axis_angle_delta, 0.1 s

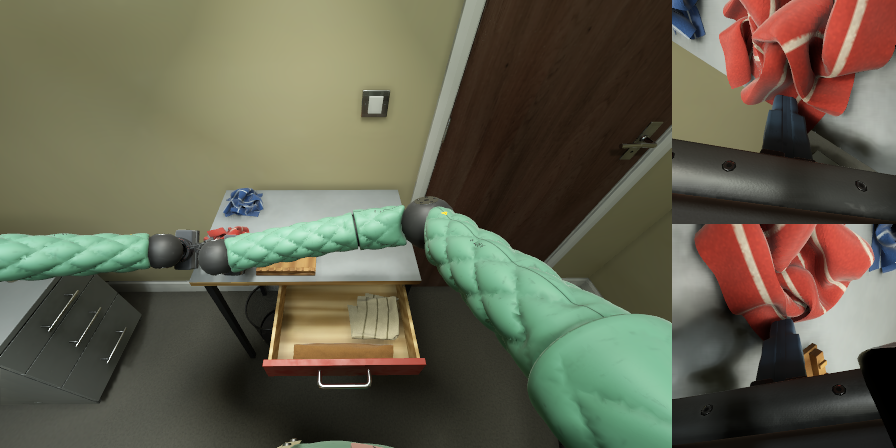R 682 290 817, 65 0 -76, 76 0 65, 0. L 700 431 817, 64 0 -77, -77 0 -64, 0. Base. Head 0 46. Camera 143 8 1517, 69 0 -72, 0 -100 1

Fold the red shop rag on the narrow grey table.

right position: -0.3 0.0 -0.1
left position: -0.3 0.0 -0.1; rotation: -0.96 0.25 0.15 0.1
base: 0.0 0.0 0.0
